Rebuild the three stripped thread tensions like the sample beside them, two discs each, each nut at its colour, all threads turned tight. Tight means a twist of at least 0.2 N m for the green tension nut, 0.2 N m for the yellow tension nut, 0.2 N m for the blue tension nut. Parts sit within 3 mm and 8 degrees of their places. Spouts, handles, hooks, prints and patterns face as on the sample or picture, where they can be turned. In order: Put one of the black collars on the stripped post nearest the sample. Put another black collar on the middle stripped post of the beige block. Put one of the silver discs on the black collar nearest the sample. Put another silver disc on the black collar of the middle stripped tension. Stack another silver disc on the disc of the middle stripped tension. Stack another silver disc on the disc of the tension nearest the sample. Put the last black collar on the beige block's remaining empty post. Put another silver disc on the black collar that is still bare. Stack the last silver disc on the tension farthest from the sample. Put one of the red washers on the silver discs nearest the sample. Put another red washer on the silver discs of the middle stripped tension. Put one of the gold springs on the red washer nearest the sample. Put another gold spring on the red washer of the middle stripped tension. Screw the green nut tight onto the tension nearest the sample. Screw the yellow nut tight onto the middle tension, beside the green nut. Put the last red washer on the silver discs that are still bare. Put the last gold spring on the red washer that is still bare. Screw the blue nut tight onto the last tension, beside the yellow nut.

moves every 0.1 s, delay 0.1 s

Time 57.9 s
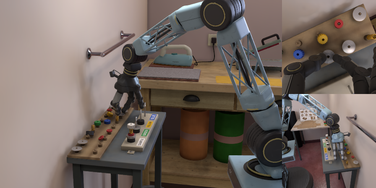C516 R478639664477595519563500577014t500482676i530607671m500519678r470608670e568524575

R520465478500501500500i500494503r500496502
R527471471i500494503r500502499
R531479467500502500500i500494503r500502498
R531484466i500495502r500499500
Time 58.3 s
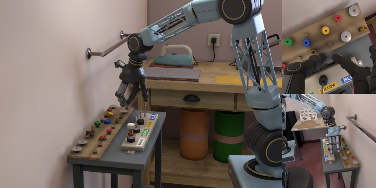C516 R486627655476595519564500577014t500482676i530600674m500519678r470606672e590518573

R529490468499501499500
R527494470499501499500i500497501r500495503
R521499478r500495503
R514503485
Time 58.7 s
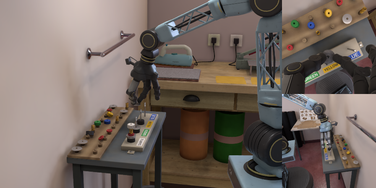C516 R498623642477595520566501575014t500482676i530595676m500519678r470602673e611516578

R506504493
hold
hold
hold
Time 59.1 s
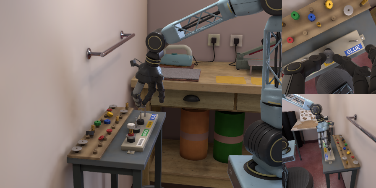C516 R500624639477595519566501575014t500482676i530595676m500519678r470599675e613516579

R499502501
R499504501
R499505501
R500505501
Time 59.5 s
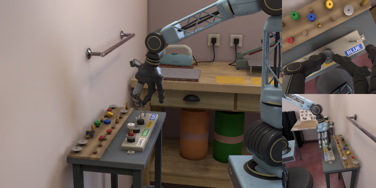C516 R500625640477595519566500575014t500482676i530595676m500519678r470599675e612516579

R500504500
R500504500
R500503500
R500503500
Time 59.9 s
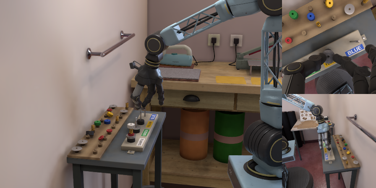C516 R500627640477595519566500575014t500482676i530595676m500519678r470599675e611516578

R500502500
hold
hold
hold
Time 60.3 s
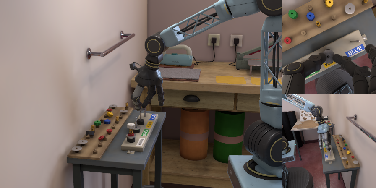C516 R500627640477595519566501575014t500482676i530595676m500519678r470599675e610516578

R501506500
R501512500
R500516500
R500516500
R500516500
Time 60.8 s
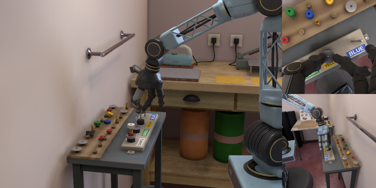C516 R500632640477595519566500575014t500482676i530595676m500519678r470599675e607516577

R500515500
R500512500
R500508499
hold
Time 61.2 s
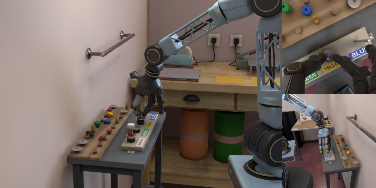C516 R500638640477595519566500575014t500482676i530595676m500519678r470599675e603516576

R500501500
hold
R500500500
hold
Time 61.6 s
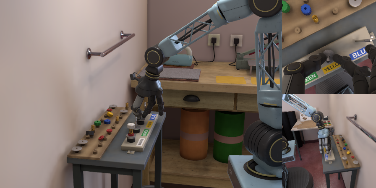C516 R500638640477595519566501575014t500482676i530595676m500519678r470599675e603516576

Rt500509497i500503499m500486494r500503498
R500500500500499500500t500501499i500514493m500495497r500512493
Rt500491500i500517491m500505499r500519487
R500500500500498500500t500488500i500520487m500509500r500516489
Ri500516489m500511501r500512490
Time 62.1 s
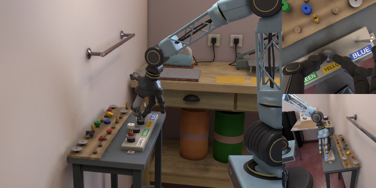C516 R500638640477595519564500576024t500476676i530612667m500522677r470616664e603516576

R500499500500498500500i500512490m500506501r500509492
R500495500i500507494r500506495
R501490501
R497484507
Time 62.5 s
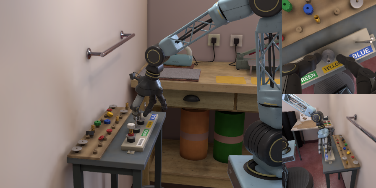C516 R500637640477595519563500578035t500470676i530624657m500528678r470625657e605516577

R491480518
R485482529
R482489538
R479496542
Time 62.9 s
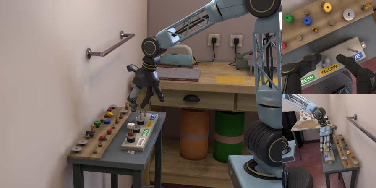C516 R495630650477595518563501578036t500470676i530625657m500528678r470625657e596517575

R478500544
R479503543
R479505543
R480507541
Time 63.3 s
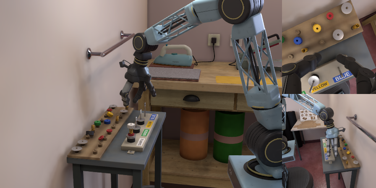C516 R486631668477596518563500578036t500470676i530625657m500528678r470625657e575522576

R483509536
R488510526
R493510515
R497507505
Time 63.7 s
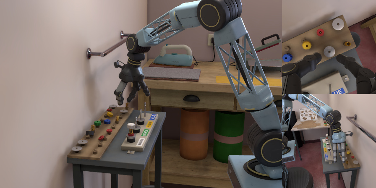C516 R481635679477596518563500578036t500470676i530625657m500528678r470625657e563527581

R500503501
R500501500
hold
hold
R500507500t500503500m500496500
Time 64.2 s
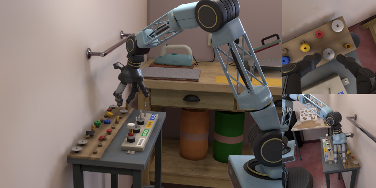C516 R481635679477595519563500578036t500470676i530625657m500528678r470625657e562527581

R500513501t500505500m500495500
R500518501m500494500
R500516501t500505500m500494500
R500511500t500505500m500494500
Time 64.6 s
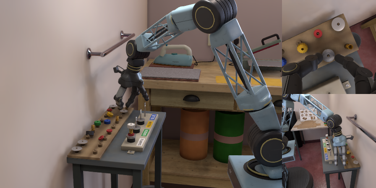C516 R481641680477595519563500577025t500474676i530625657m500522678r470625657e560528582

R500506500t500505500m500494500
Rt500505500m500494500
Rt500505500m500494500
Rt500505500m500499499
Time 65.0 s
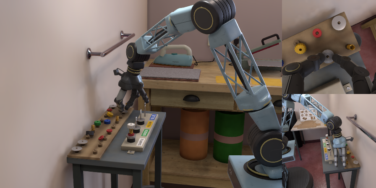C516 R481643680477595519563500577014t500480676i530625657m500517679r470625657e559529582

Rt500501500m500497499
Rt500504498i500498502m500491496r500498502
R500501500t500507497i500493506m500484494r500494505
Rt500510496i500493506m500481492r500493506
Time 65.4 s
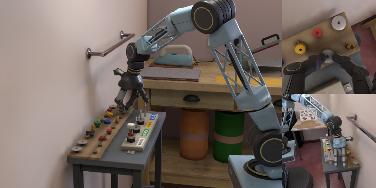C516 R481643680477595519563500577014t500480676i530622659m500517679r470623659e559529582

Ri500492506r500492506
R500499499i500492506r500492506
R500496499i500492506r500492506
R500491500i500492505r500492505
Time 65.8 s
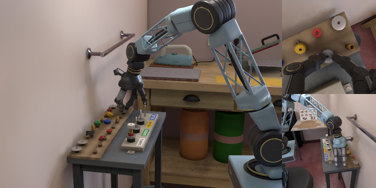C516 R481642680477595519563500577014t500480676i530612667m500517679r470613667e560529582

R502482495i500492505r500492505
R506472488t500509497i500492505m500483494r500492505
R511467477t500505498i500492505m500488496r500492505
R516470468500501500500t500504498i500494503m500490496r500494503
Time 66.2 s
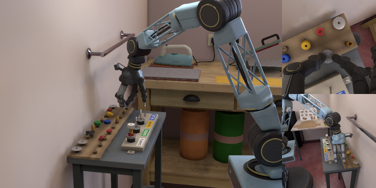C516 R483633675476595519563500577014t500480676i530603673m500517679r470603673e567525579

R520477459t500506498i500498501m500489496r500497501
R522482456500501499500t500507497i500498501m500488495r500498501
R522486456500501499500t500509497i500497501m500486495r500497501
R522490456i500497501m500485494r500496502
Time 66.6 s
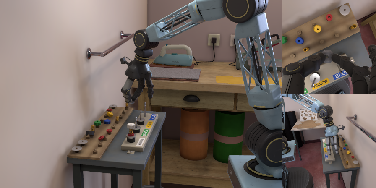C516 R491625658477595520564500577014t500479676i530598675m500516679r470598675e589518574

R522493458499501500500t500511496i500498501m500482493
R520496462i500498501r500498501
R515499469499501499500
R510502479m500482492
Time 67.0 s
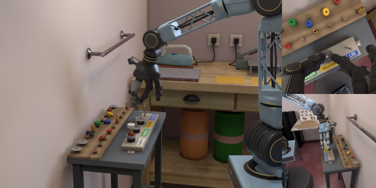C516 R499623643477595520565500576014t500479676i530596676m500516679r470595676e610516578

R505503488t500510496i500499500m500484493r500499500
Rt500509497m500486494
Rt500506498i500499500m500490496
R500500500t500505498i500502499m500491496r500502499
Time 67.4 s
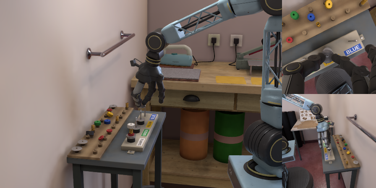C516 R500624640477595519565500576014t500479676i530594676m500516679r470594676e613516579

Ri500504498r500504498
Rr500504498
R500502501
R500504501i500503499m500492497r500503499
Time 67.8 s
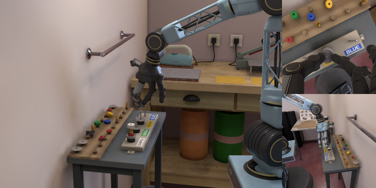C516 R501624640477596519565500576014t500479676i530598675m500515678r470598675e613516579

R500505501
R500505501
R500505500
R500504500
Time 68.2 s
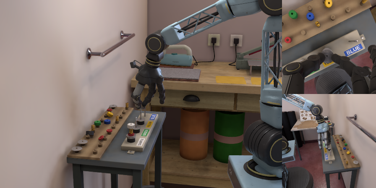C516 R500626640478596519565500576014t500479676i530600674m500515678r470600674e611516578

R500503500
R500503500
hold
R500501500
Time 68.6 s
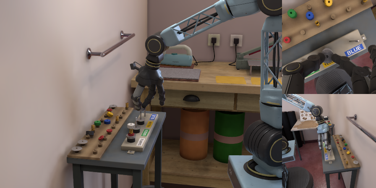C516 R500627640477596519565500576014t500479676i530600674m500515678r470600674e611516578

hold
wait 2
R500505500
R500510500
R500514500
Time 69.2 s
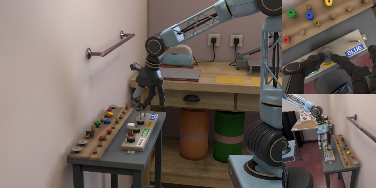C516 R500629640477596519565500576014t500479676i530600674m500515678r470600674e609516578

R501515500
R500514500
R500513500
R500510500
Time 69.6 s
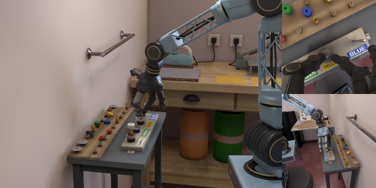C516 R500635640477596519565500576014t500479676i530600674m500515678r470600674e606516577

R500507500
R500503500
hold
hold
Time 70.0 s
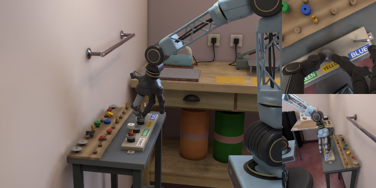C516 R501637640477596519565500576014t500479676i530600674m500515678r470600674e604516576

hold
Rt500505498i500502499m500494497r500502499
R500500500500499500500t500499499i500512493m500501499r500512493
Rt500493500i500518488m500509500r500521486
R500500500500498500500t500491500i500517488m500512500r500521485
R500499500i500514489
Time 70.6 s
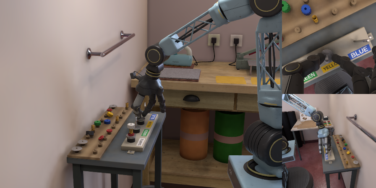C516 R500637640477596519565500576021t500476676i530614666m500520678r470616664e604516576

R500498500500498500500
R500492500
R500486498
R499476489500498501500
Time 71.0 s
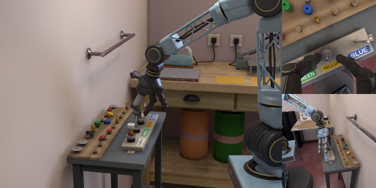C516 R500635640477596518563500578035t500470676i530624657m500528678r470624657e607516577

R497472478500495501500
R491476466501491502500e529501512
R483486459501489503500
R475495456501489503500
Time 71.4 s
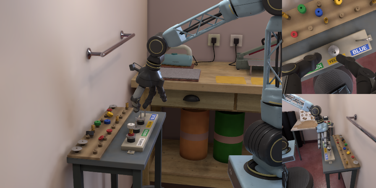C516 R498626630473595517556501583035t500470676i530624657m500528678r470625657e617517581

R470499458501489503500
R465504460500489503500
R463506464500490503500
R460507467501491503500
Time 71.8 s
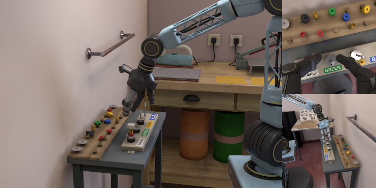C516 R485626613467593514543502590035t500470676i530624657m500528678r470625657e610516577

R459508469501491503500
R457509472501491503500
R456509475501492503500
R454510476501492504500
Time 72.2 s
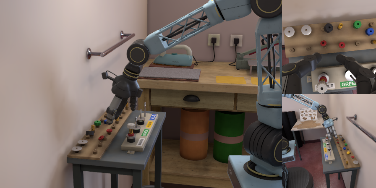C516 R468629601463592512531501595035t500470676i530624657m500528678r470625657e594517569

R455511478501493504500
R457511483501494503500
R463511486501495502500e467509491
R475510492500497502500e478506496
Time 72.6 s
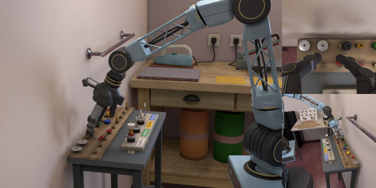C516 R451633593459591510522500597035t500470676i530624657m500528678r470625657e579521562

R488509497
R496505499
hold
hold
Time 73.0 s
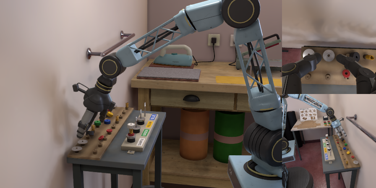C516 R446636591458590509521500598035t500470676i530624657m500528678r470625657e576522561

R500499501
hold
hold
R500506501t500502500m500498500
R499513501t500505500m500495500
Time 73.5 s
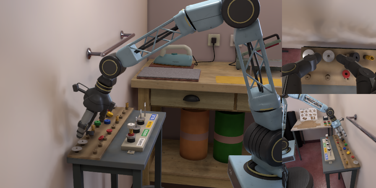C516 R445636591457590509521500598035t500470676i530624657m500528678r470625657e575522561

R499517501500499500500t500505500
R499515501t500505500m500495500
R500510500t500505500m500495500
R501506499t500505500m500495500
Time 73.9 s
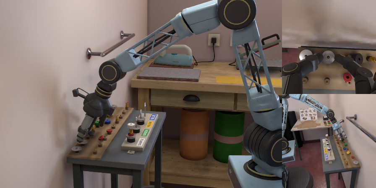C516 R445642591457590508520500598024t500475676i530624657m500522678r470625657e572523561

R501502500t500505500m500495500
Rt500505500m500495500
Rt500505500m500495500
Rt500502500m500499500
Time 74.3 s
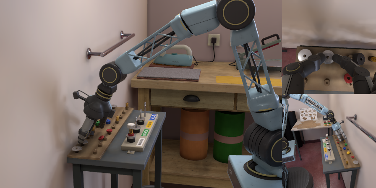C516 R445643591457590508520500598014t500480676i530624657m500518679r470625657e572523561

Rt500504498i500499501m500493497r500499501
Rt500508497i500494505m500487495r500496504
Rt500511495i500493506m500483492r500491507
R500497500t500508497i500492506m500488495r500491507
R500491500t500505498i500492506m500492497r500492506
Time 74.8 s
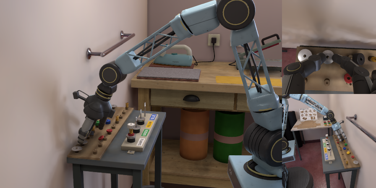C516 R445643591457590508520500598014t500481676i530618663m500518678r470617664e572523561

R505481503500499500500i500492506r500492505
R514472507500495500500i500492505r500492505
R524469513500491499500i500492505r500492505
R532474518500489499500i500492505m500491497r500492505
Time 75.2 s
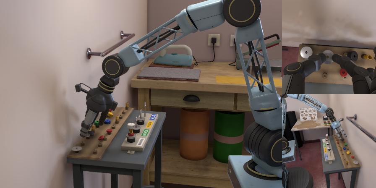C516 R450633594457590506514500599014t500480676i530607669m500517678r470607670e581520565

R536482520500487499500t500507498i500492505m500489496r500492505
R538486521500487499500t500508497i500492504m500488495r500493503
R537488521500487498500t500509496m500486494
R537490521500487499500t500510496i500496502m500484494r500496502
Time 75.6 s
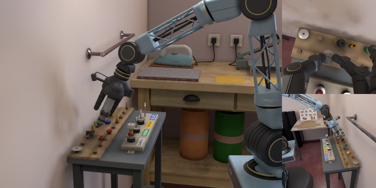C516 R465627602457590499496499600014t500480676i530598675m500517678r470598675e596517572

R537492521499486499500t500511496i500497501m500483493r500497501
R538493521499486499500
R536495520500487500500r500498501
R537496520500487500500
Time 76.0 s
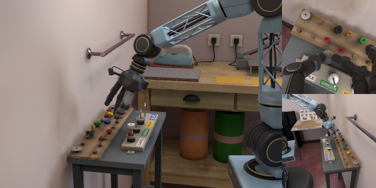C516 R480624610458590490477500597014t500480676i530595676m500517678r470595676e607516576

R535497520499488500500
R531499518499489500500
R524501514500491500500
R517503509500494500500
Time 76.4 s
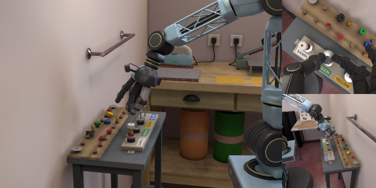C516 R493623617459590484462500592014t500480676i530595676m500517678r470594676e615516578

R508503504500497500500
R504502502t500508497i500499501m500488495
Rt500505498i500500501m500492497
Ri500502499r500503499
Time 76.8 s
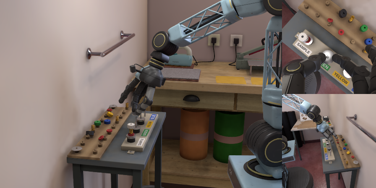C516 R496624618460590482459500591014t500480676i530595676m500517678r470595676e616516578

Ri500503498r500504498
Ri500504498r500504498
R499502500
R499504500
R499505500
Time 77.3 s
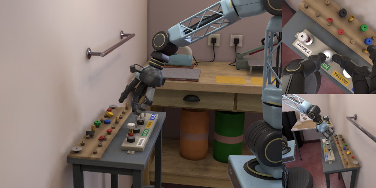C516 R495625618460590483460500591014t500480676i530599674m500517678r470599674e615516578

R500505500
R500504500
R500504500
R500503501
